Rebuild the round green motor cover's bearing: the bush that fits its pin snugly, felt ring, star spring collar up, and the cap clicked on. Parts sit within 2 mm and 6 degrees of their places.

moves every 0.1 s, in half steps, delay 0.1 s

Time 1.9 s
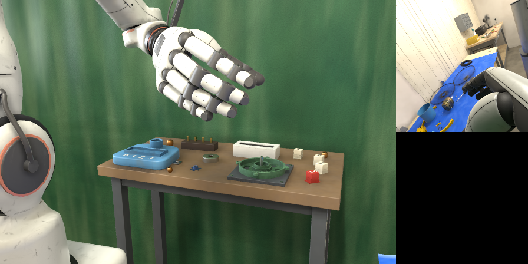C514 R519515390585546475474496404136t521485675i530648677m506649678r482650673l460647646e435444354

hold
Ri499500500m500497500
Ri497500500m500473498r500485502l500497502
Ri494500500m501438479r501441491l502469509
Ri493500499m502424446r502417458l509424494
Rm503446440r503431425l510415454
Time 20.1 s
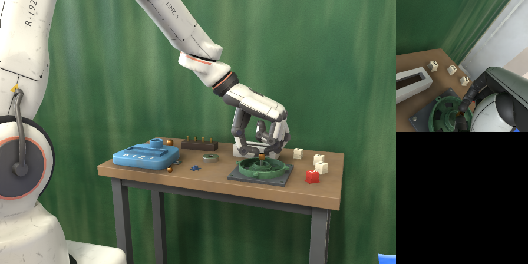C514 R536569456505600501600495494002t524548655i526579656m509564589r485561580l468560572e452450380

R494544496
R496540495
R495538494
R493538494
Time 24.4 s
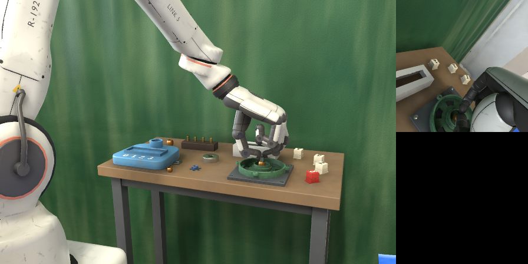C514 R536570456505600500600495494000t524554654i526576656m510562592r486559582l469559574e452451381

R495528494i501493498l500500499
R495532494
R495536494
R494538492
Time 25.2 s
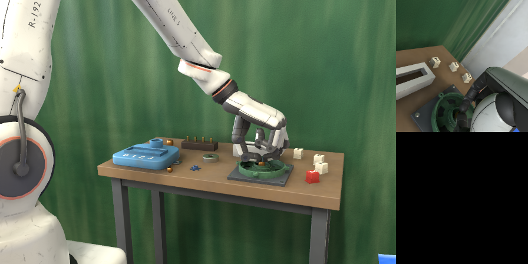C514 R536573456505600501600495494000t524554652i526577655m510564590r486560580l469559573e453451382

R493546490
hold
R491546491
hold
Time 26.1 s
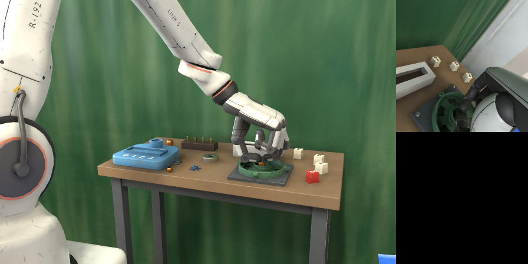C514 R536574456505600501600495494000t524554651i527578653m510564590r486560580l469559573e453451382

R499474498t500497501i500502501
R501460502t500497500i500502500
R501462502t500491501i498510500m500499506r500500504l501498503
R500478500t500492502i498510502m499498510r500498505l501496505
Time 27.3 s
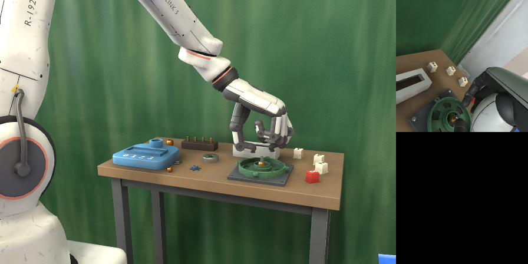C514 R536566456504600500600496494014t524542655i525592657m509562605r486557593l469556582e451450379

Rl501500502
Rl501500502
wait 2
R491500504t500494500i499505500
R481498511503498501500
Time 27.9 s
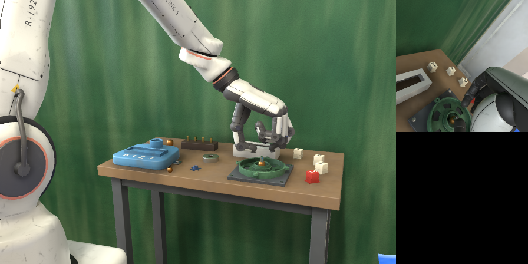C514 R536566456504600500600496494015t524541655i525593657m509562605r486557594l470556585e451450379

R463498526507496501500
R450496539509494500500
R433496551512492501500
R421496558514490502500
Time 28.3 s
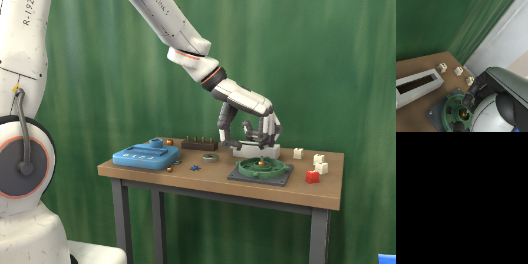C514 R527566463504600505600496497022t524536655i524597657m509562605r486557594l470556585e449449379

R416496561516490501500
R417496563516490501500
R417496563515490504500
R418494562515490504500
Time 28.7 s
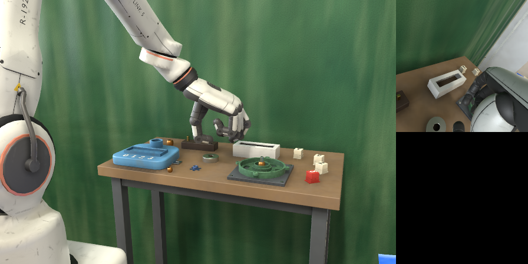C514 R510565477503599516600496504022t524536655i524597657m509562605r486557594l470556585e444449378

R418494562517490503500
R418496562517490503500
R418498562515488504500
R418496562515488504500
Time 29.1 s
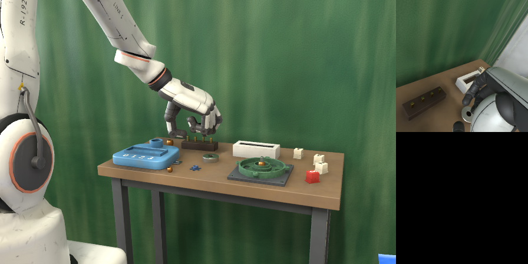C514 R492564491500596527599497511022t524536655i524597657m509562605r486557594l470556585e441449380

R418496562517490503500
R418496562517490503500
R420496561515490504500
R422496560515490504500
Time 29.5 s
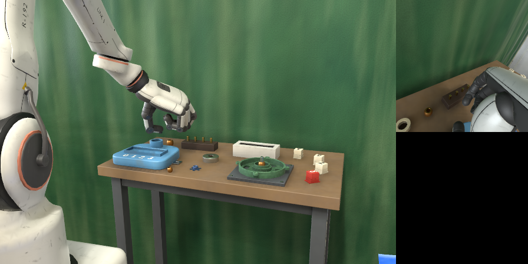C514 R473564506496593537598497518022t524536655i524597657m509562605r486557594l470556585e437450384

R431496552514490502500
R441496545512492501500
R461496531510494502500
R477498517
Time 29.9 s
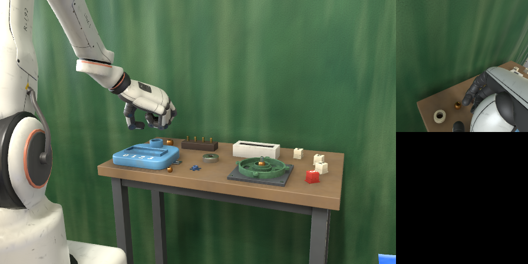C514 R458563518493589545597496523022t524536655i524597657m509562605r486557594l470556585e434452390

R491496504
R497496499
hold
hold
hold
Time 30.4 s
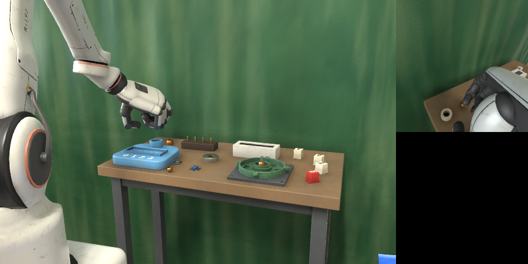C514 R457563519492588546597496524022t524536655i524597657m509562605r486557594l470556585e433453391

hold
R503496497
hold
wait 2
R501500502497498499500
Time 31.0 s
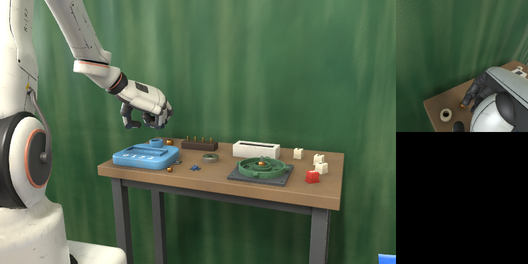C514 R457563519492588546597496524022t524536655i524597657m509562605r486557594l470556585e433452390

R503504505495498498500
R505510511489500496500
R506514517482502495500
R505518524475500494500
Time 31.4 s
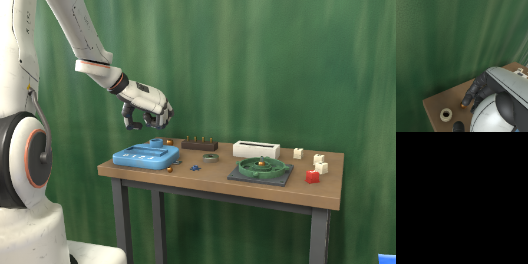C514 R458565520494591541597496525022t524536655i524597657m509562605r486557594l470556585e433454393

R506524528470500492500
R507528530469500490500
R506528532470500492500
R507526530472500491500
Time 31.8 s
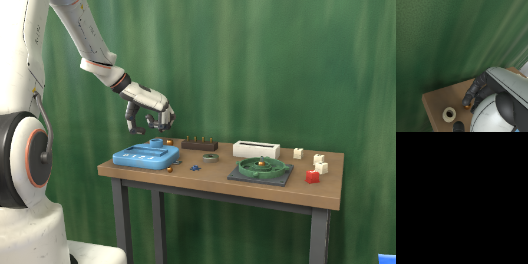C514 R459571526499598519597496525022t524536655i524597657m509562605r486557594l470556585e433461406

R507526525474498492500
R503528516482498495500
R504530509490500498500
R503526503
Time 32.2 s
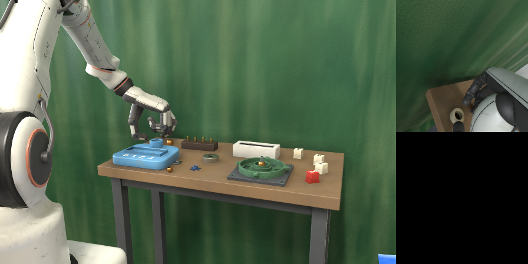C514 R460578530504600501596496527022t524536655i524597657m509562605r486557594l470556585e431474420

R502518499500500500500
R501508497
hold
Ri500501500
Rt500500501
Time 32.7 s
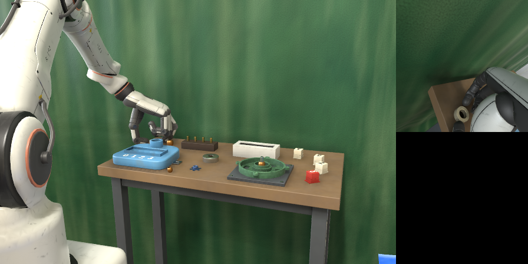C514 R460580530504600501596496527022t524536654i524597656m509562605r486557594l470556585e432475421

R501500497t500506501i500497500
R501492497i500495500
R503482497
R501482497i501495500
R501490497i501495500
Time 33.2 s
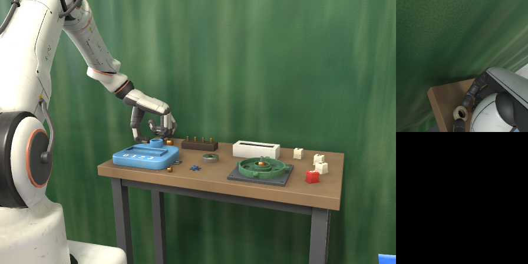C514 R460578530504600501596496527014t524542655i524592657m509562605r486557594l470556585e432474420

Rt500501500i500495500
Rt500502500i500495500
Rt500503500i500495500
Rt500500499i500498499
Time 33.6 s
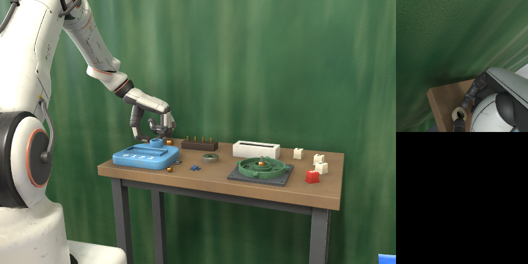C514 R460578530504600501596496527011t524543656i525588658m509562605r486557594l470556585e432475420

Rt501503498i501497498m500500498r500501497l500500498
Rt501505497i501495497m500500495r500500496l501500496
Ri501495497r500500496
Rt500507498i501493497m500500495r500500496l501501496
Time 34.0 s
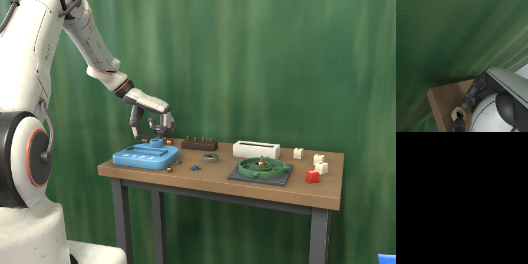C514 R460578530504600501596496527010t525543655i525587657m509562601r486557591l470556582e432475420

Rm500500496r500500496l501501496
Rm500500496r500501496
R501496497m500500496r500501496l500501497
R501488497m500500496r500501496l500501497
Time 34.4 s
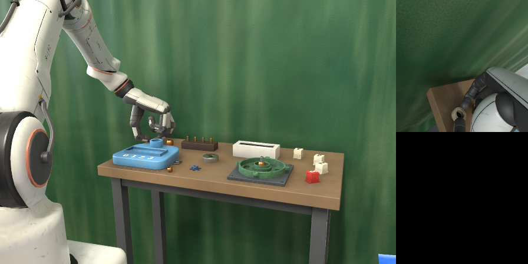C514 R460578530504600501596496527009t524544655i525586656m509562596r486557586l470557578e432475420

R501476497m500500496r499501496l500501497
R501456497m500501496r499501497l500501497
R506438493
R524432476500502500500m500502498r500502498l500501498
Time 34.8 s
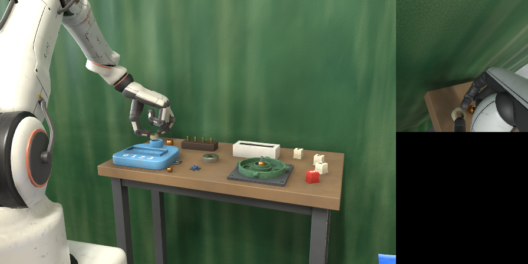C514 R460571530504600501596496527009t524544655i525586656m509562591r486558581l469559574e432473419

R545442455500506500500
R564464438500508500500
R570486428500508500500
R573500424498510501500
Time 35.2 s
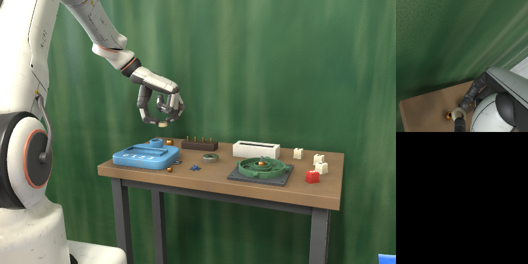C514 R471561520504600502597496522010t524544655i525586656m509564589r486560580l469559572e435465410

R575500424497510499500
R575498424499510498500
R575496424499510498500
R575498424499510498500
